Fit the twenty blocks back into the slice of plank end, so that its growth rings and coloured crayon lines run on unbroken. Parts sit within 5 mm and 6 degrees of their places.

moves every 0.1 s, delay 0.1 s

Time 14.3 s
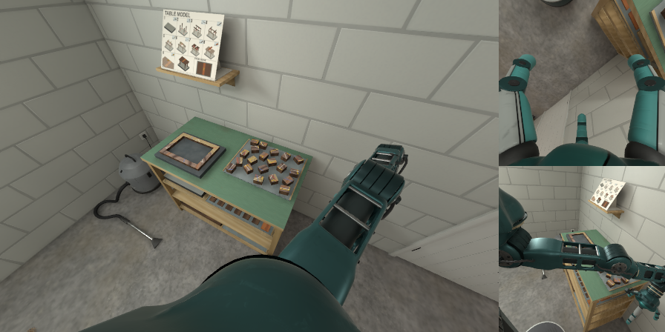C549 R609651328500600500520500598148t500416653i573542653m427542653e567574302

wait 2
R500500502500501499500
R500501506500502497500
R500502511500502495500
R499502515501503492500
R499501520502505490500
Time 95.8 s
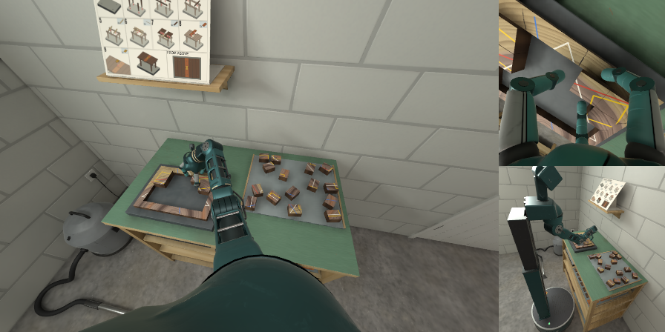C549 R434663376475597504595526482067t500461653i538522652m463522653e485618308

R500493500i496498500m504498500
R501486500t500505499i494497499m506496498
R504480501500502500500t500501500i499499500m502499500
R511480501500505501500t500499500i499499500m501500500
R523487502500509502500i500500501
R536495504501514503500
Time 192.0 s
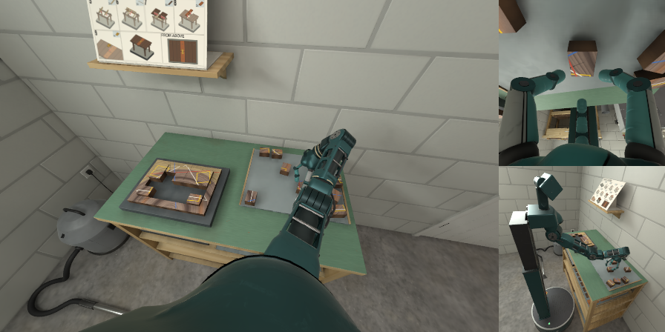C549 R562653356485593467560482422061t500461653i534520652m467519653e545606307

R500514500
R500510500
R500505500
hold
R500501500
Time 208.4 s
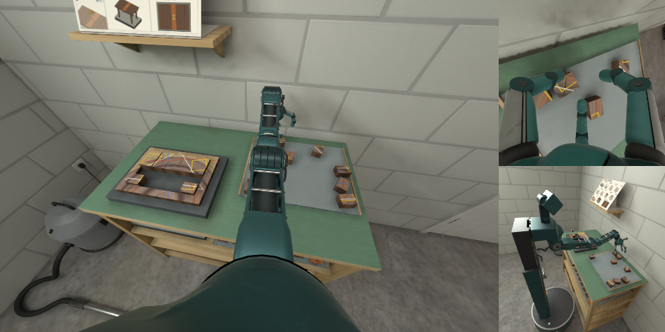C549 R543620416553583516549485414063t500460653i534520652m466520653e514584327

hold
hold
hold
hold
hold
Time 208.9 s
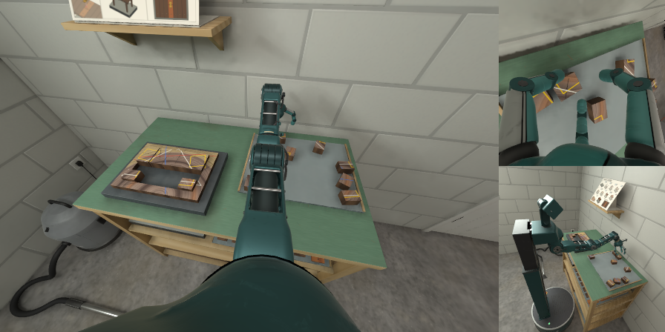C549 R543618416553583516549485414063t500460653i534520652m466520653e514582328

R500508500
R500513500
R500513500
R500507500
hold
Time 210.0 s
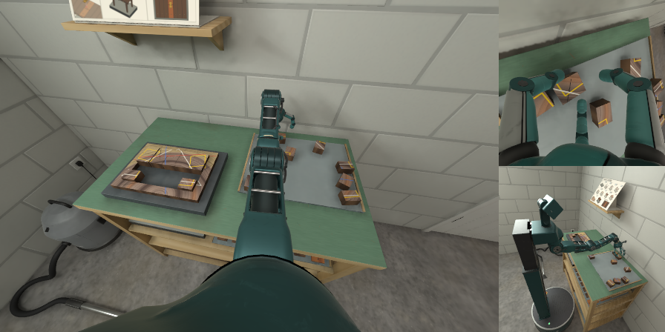C549 R543623416553583516549485414063t500460653i534520652m466520653e513585327

R500517499
R501514500501500499500
R500510500
R500506500
hold
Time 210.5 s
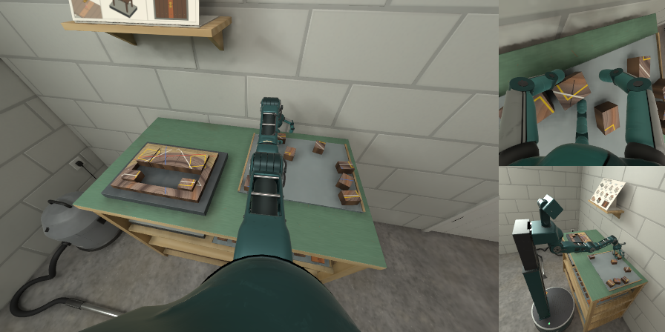C549 R543629415554583517549485414063t500460653i534520652m466520653e513589326

hold
hold
Rt500507500m506497500
hold
hold
hold
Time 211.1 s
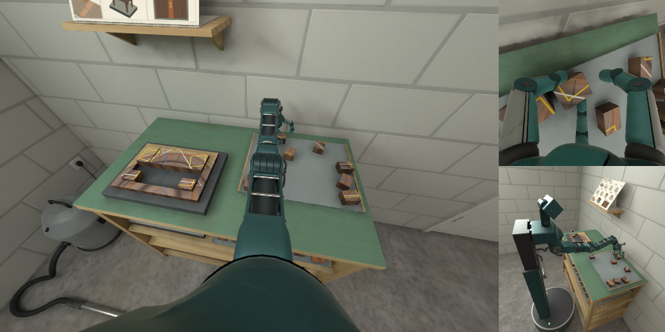C549 R543629416554583517549485414056t500466653i534520652m470518653e513589326

Rt500503499m504498499
Rt500505499m505497499
Rt500506499m507496499
Rt500506499m508496498
Rm509495498
Rt500506498m509495497
hold
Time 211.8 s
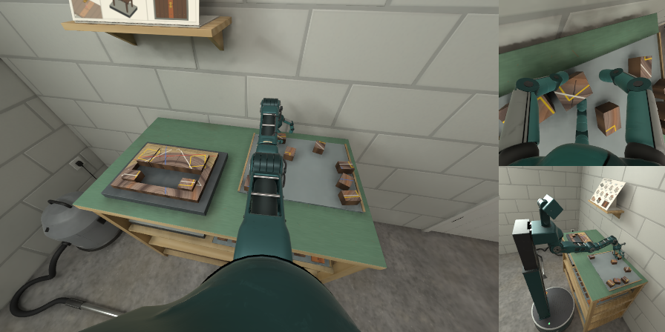C549 R543629415554583517549485414054t500467653i534520652m471517653e513589326

hold
R500498500
R500494500e500494500
R500487500e500487500
R500481500e500481500
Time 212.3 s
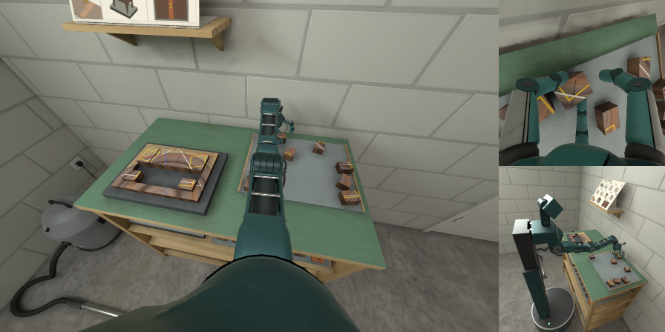C549 R543629416554583517549485414054t500467653i534520652m471517653e513589326

R500476499e500479500
R500473499e500477500
R500474500e500476500
R500477500e500477500
R499478500e500477500
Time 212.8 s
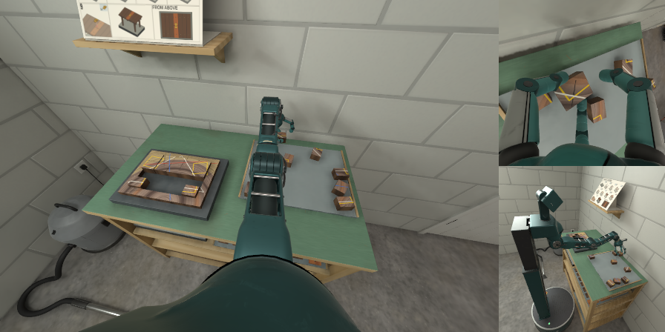C549 R543628415554583517549485414054t500467653i534520652m471517653e513588326

R499476500e500476500
R500476500e500476500
R500477500e501477500
R500478500e501478500
R500479500e500479500
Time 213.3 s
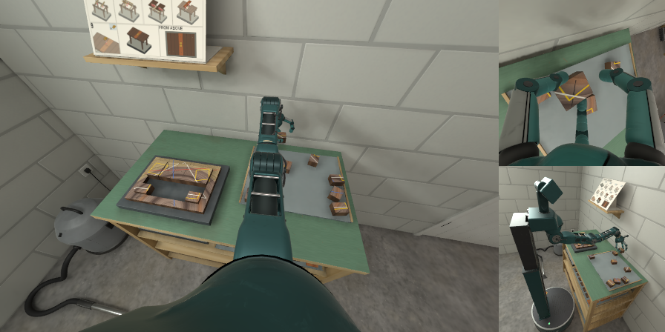C549 R543628416554583517549485414054t500467653i534520652m471517653e513589326

R500479500e500479500
R500479499e500479500
R500477499e500477500
R500479500e500477500
R500483500e500479500
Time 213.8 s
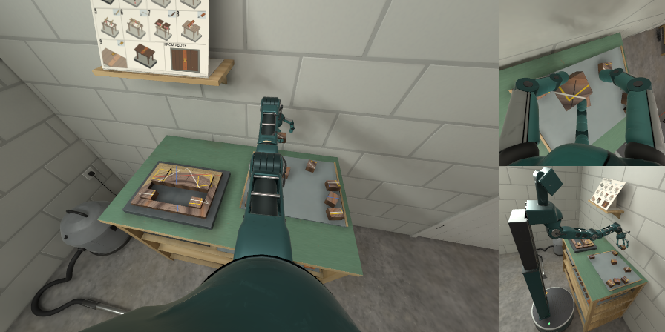C549 R543628415554583517549485414054t500467653i534520652m471517653e513588326

R500490500e500486500
hold
hold
hold
hold
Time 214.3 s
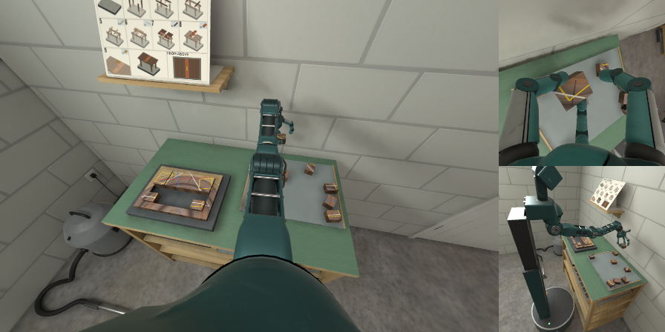C549 R543630415554583517549485414054t500467653i534520652m471517653e513589326

hold
R498501498498496501500
R495504496496491501500
R492508493494483502500
R488512490493474503500
R484514488493464503500
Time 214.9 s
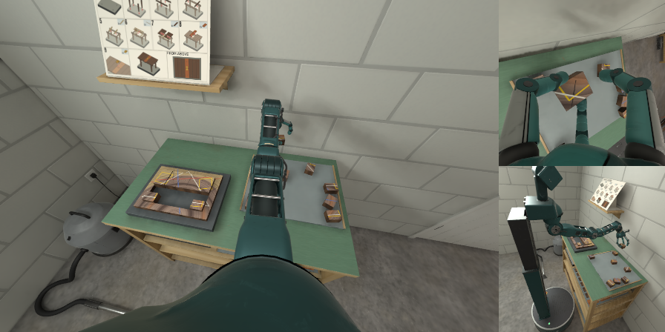C549 R540632414549585520563481425054t500467653i534520652m471517653e515594324

R480516485494457503500
R478516483497452503500
R478517481501451503500
R478522477505451503500
R478528472507454503500
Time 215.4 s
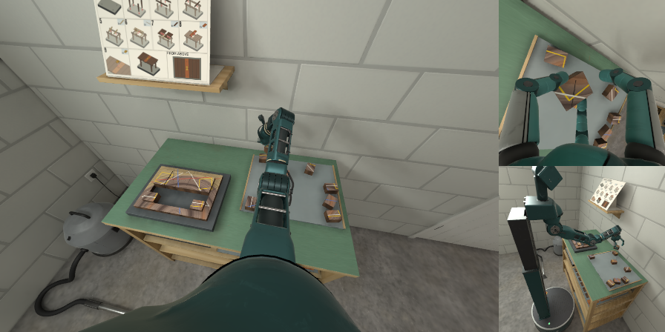C549 R529640406520587545598482492054t500467653i534520652m471517653e521607316

R481532470506462503500
R484532473504471503500
R489529480501481503500
R494525486500489502500
R498517493
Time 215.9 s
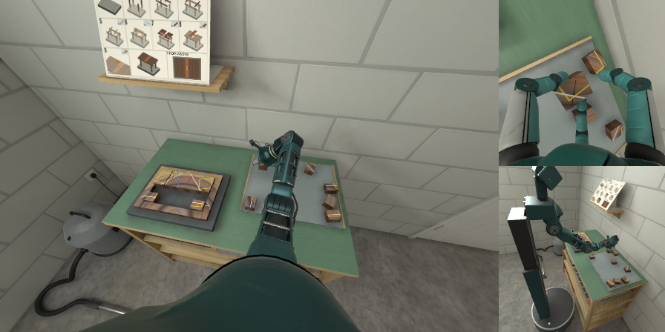C549 R520655394488583555589485543054t500467653i534520652m471517653e524618308

R499511497
R500505500
hold
hold
hold
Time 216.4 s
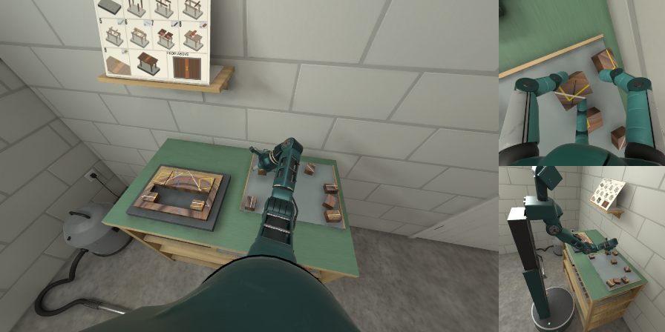C549 R520660393487583554588485544054t500467653i534520652m471517653e523619307

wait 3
R501501500
R502504500
R502511500
R501516500
R500519500
R500518500
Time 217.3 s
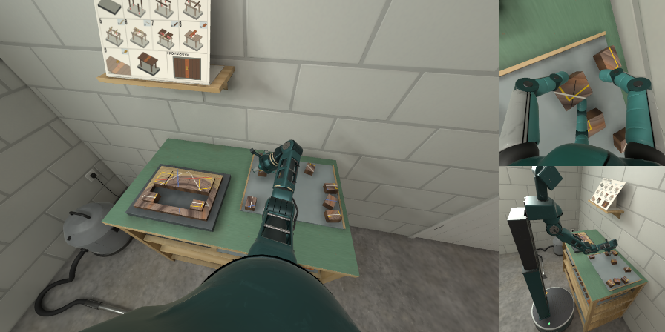C549 R520665393487583554588485544054t500467653i534520652m471517653e524619307

R500514500
R500509500
R500504500
hold
R500500500
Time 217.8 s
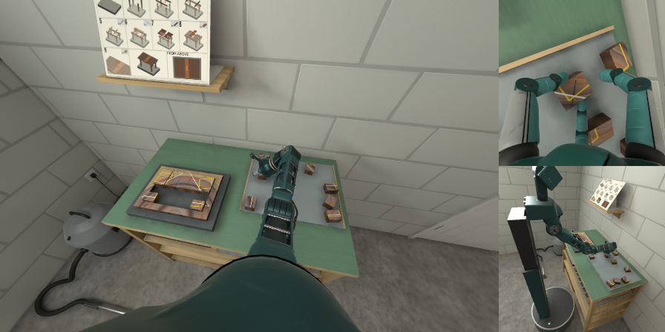C549 R520670393487583554588485544054t500467653i534520652m471517653e524619307

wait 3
Rt500485500m490506500
Rt500484500
Rt500484499m489506500
Rt500495500m493504500
Rt500502500m498501500
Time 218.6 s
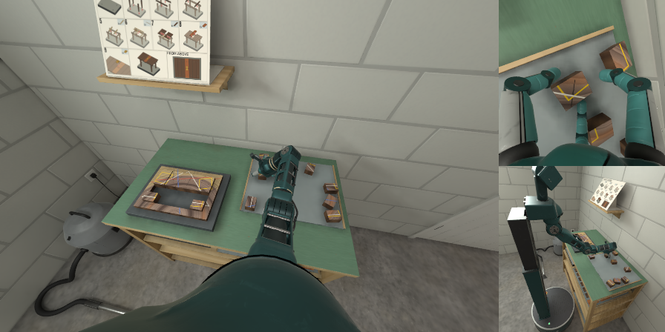C549 R520670393487583554588485544072t500451652i534520652m462522653e524619307

Rt500505501m501500500
Rt500504500
hold
hold
R500493500t500499500i505503500m499500500
R500485500
